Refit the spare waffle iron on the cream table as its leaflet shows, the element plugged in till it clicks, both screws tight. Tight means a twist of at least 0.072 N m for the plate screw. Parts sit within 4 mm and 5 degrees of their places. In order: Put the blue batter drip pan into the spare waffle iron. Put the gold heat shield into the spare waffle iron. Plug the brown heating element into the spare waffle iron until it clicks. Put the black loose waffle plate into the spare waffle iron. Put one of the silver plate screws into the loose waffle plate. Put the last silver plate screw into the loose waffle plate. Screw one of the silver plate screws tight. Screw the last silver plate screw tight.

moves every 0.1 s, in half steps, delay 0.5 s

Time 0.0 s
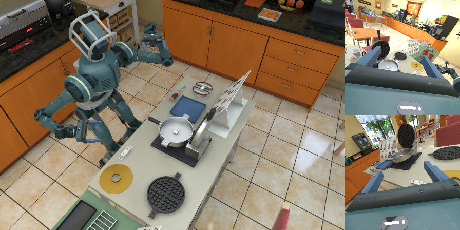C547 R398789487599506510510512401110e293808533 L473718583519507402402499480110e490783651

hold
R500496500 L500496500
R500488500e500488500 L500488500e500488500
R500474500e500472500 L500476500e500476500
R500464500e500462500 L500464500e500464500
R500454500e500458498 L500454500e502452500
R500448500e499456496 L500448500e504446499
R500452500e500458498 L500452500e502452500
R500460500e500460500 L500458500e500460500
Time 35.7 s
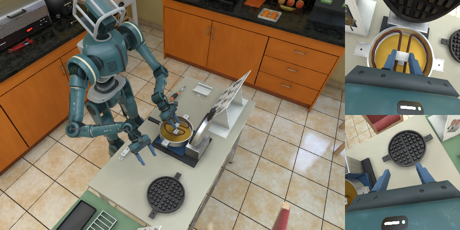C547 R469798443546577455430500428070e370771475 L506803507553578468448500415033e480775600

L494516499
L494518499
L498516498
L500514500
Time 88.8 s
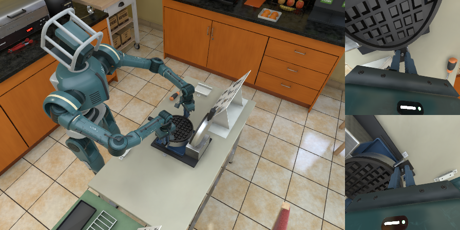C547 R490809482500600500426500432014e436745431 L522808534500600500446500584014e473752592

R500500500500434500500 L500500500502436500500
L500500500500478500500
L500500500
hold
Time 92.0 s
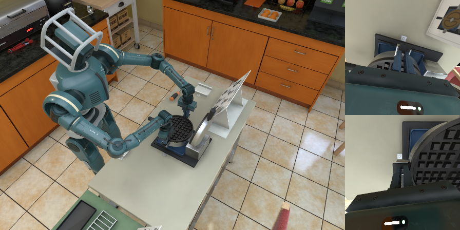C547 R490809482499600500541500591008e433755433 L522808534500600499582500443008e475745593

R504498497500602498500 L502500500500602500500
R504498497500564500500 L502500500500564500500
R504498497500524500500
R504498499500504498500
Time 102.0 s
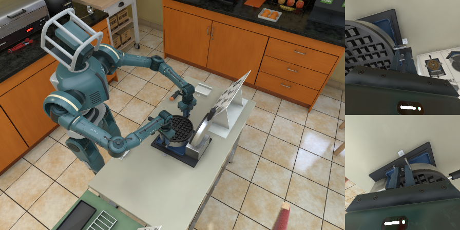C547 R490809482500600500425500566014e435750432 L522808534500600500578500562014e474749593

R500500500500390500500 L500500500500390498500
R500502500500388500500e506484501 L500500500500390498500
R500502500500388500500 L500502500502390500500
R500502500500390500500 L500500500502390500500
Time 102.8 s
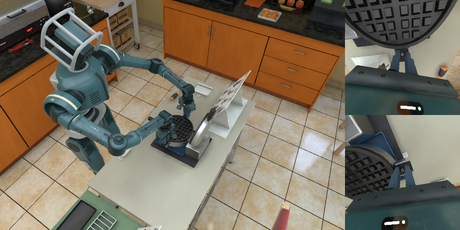C547 R490809482500600500442500418014e436744431 L522808534500600500430500571014e472754592

R500502500500476500500 L502500500500476500500
hold
hold
R502502500500518500486 L500500500500520500486
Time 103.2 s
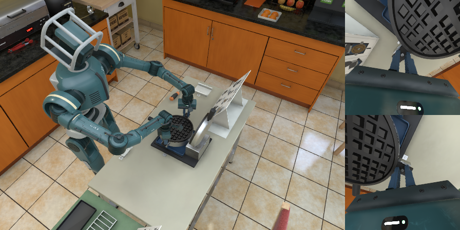C547 R490809482500600500522500402014e437742431 L522808534500600500400500496014e471757590

R502502500500540500500e500498500 L500500500500542500500
R500502500500564500500 L500500500500570500500
R500502500500586500500 L500500500500594502500
R500502500500596500500 L500500500498604502500
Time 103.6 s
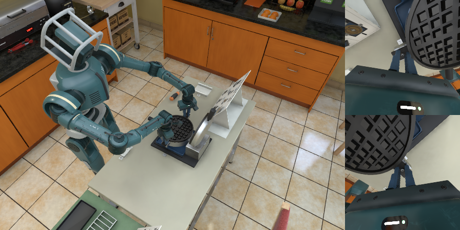C547 R490809482500600500549500413014e437742431 L522808534500600500406500467014e471758590

R500502500500598500500 L500500500498606502500e505484507
R500502500500598500500 L500500500500606502500
R500502500500596500500e498504498 L500500500500606502500
R500502500500596500500 L500500500500606502500
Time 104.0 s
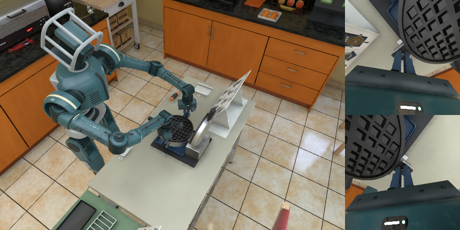C547 R490809482500600500524500403008e437742431 L522808534500600500400500497008e471757590

R500502500500598500500 L500502500498604502500
R502502502500598500500 L500502500498606502500e504484503
R502502502500596500500 L500502500500606502500
R502502502500596500500 L500502500500606502500
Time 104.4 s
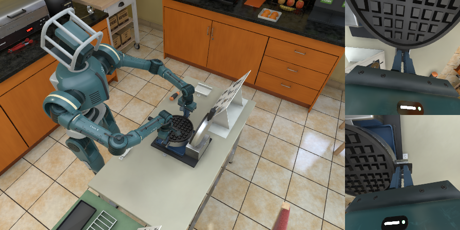C547 R490809482500600500454500411008e436744431 L522808534500600500428500569008e472754591

R502502502502598500500 L500502500500606502500
R502502502502598500500e498508500 L500502500500606502500
R502502502500596500500 L500502500500606502500
R502502502500596500500 L500502502500606502500
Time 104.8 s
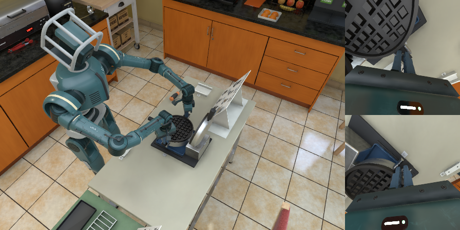C547 R490809482499600500406499465008e436746431 L522808534500600499500501600008e473751592

R504502501502598498500 L500502502500606502500e504486501
R504502501502598498500 L500502502500604502500
R504502501500596500500 L500502500500606502500
R504502499500596500500 L500502500500606502500
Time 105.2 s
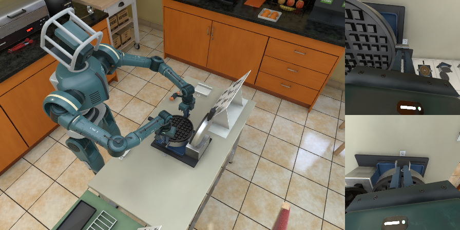C547 R490809482500600500407500536008e435748431 L522808534501600500572500569008e474749592

R504502499502596498500e496512501 L500502500498606502500
R504502499502598498500 L500502500498606502500
R504502499500598500500 L500502500500606502500
R504502499500598500500 L500502500500608502500e504488499
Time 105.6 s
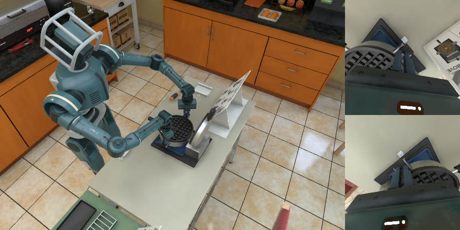C547 R490809482500600500454500589008e434751432 L522808534500600500600500497008e474747593

R502502500500598498500 L500502500500608502500
R502502502502596498500e495514505 L500502500500606502500
R502502502502594500500 L500502500498602502500
R502502502502580500500 L500504500498588502500
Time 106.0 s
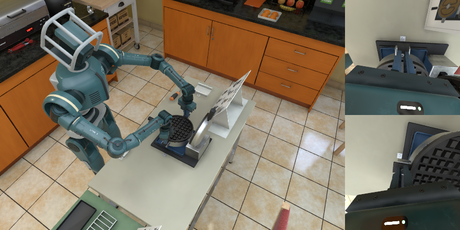C547 R490809482500600500524500597008e433754433 L522808534500600499567499426008e475746593

R503502504502560500500 L500504500500568500500
R503502504500534498500 L502504500500538500500
hold
R502502502502502500500
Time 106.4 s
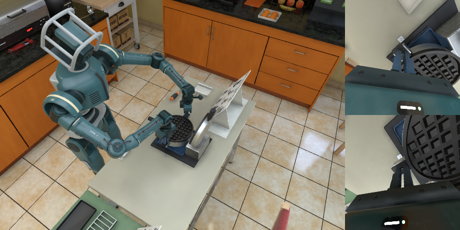C547 R490809482500600500583500556008e432757434 L522808534500600500493500400008e475743593

hold
hold
R502500500500500500500 L502502500500500500500
hold
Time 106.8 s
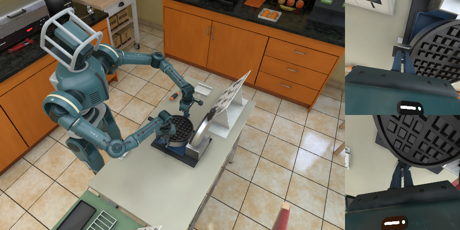C547 R490809482500600499599500514008e431760436 L522808534500600500446500416008e475743593

hold
hold
R500500500 L500500500500500500500
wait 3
R500500500500500500510 L500500500500500500510
R500500500500500500506 L500500500500500500506
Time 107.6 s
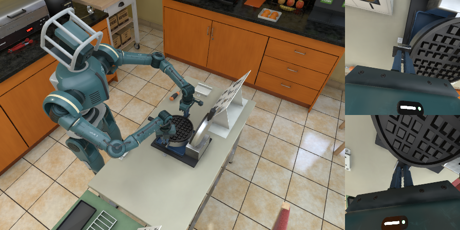C547 R490809482499600500599501513008e431760436 L522808534500600500445500417008e475743593

hold
hold
hold
R502496500 L502496500500498500500
R502490502 L502490500
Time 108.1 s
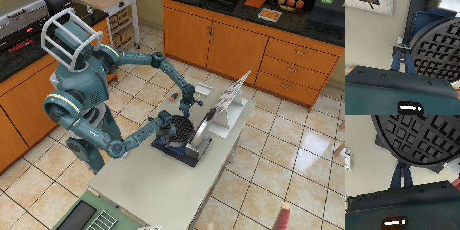C547 R490809482499600500599501513012e431760436 L522808534500600500444500417017e475743593

R502478502 L500478500
R500468502 L500468500
R500472502 L500472500
R500488500 L500486500
hold
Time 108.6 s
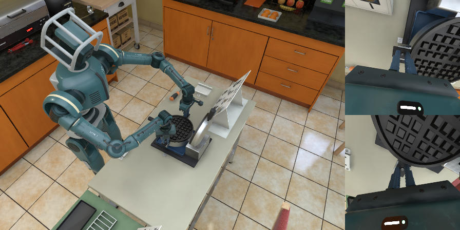C547 R490809482499600500599501513014e431760436 L522808534500600500445500417014e475743593

hold
R483494494496486488540 L498496518495486491540
R466486488493470479540 L497490537491470479540
R454482484492462473540 L495484551488462473540
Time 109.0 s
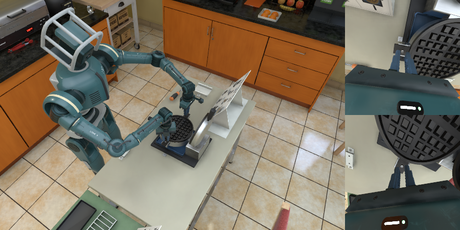C547 R490803482500600500599500513014e432758435 L522803534500600500445500416014e476741594

R449482482490458469540 L493482557486458472540
R447480483490454469537 L494480561484454470536
R446478485490454469500e453488434 L494478561484454468500
R446478485490454469500 L494480563486454468500
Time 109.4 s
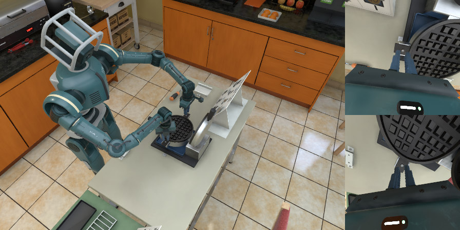C547 R489803482503600499599497517015e431758433 L522802535503600498449500414016e475740597

R448478487490456469500 L496480561486456472500
R452480490490462473500 L497482553486462474500
R459484491491468477500 L496484547489466477500
R469488492493474481500 L495488539492472483500
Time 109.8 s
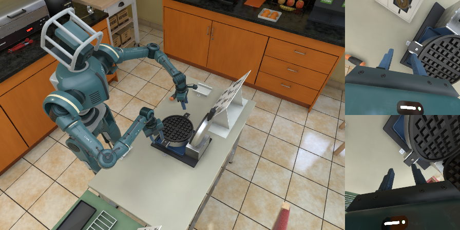C547 R478798478526596497585478548052e422759419 L521798547525596492478498402052e466739615

R477490495496480486500 L498490529494480487500
R486494498497488494500 L498494516497490492500
hold
R502500500500500500500
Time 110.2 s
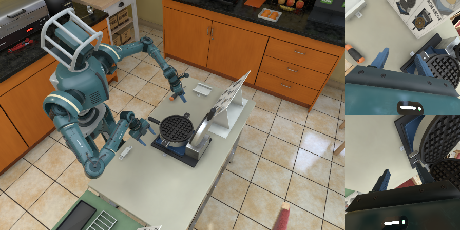C547 R467794475549587502559466574071e410757406 L520793560548587494509488401070e454737629

L502502500500500500500
hold
hold
hold
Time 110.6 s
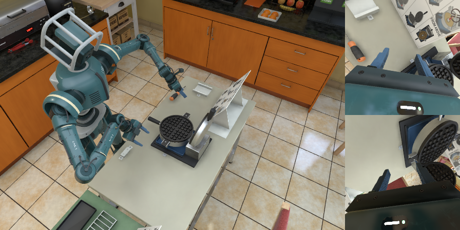C547 R461791474557582507542464583071e403755401 L519791567557582498523481404070e449735633

hold
hold
hold
hold
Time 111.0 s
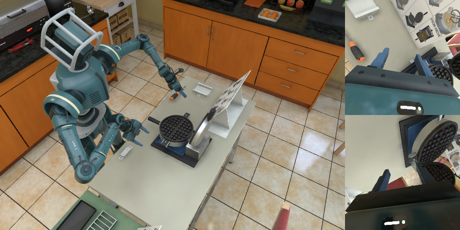C547 R462791474557582507542464583071e403755401 L519791567558582498523481405070e449735633

hold
hold
hold
hold
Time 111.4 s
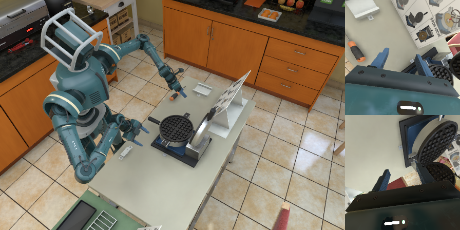C547 R462791474557582507542464583071e403755401 L519791567558582498523481404070e449735633

hold
hold
hold
hold
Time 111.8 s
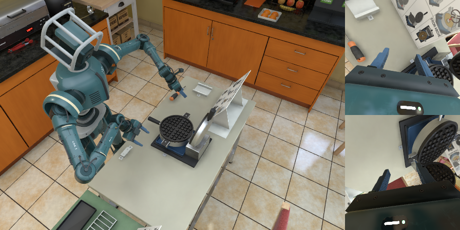C547 R462791474557582507542464583071e403755401 L519791567558582498523481404070e449735633

done
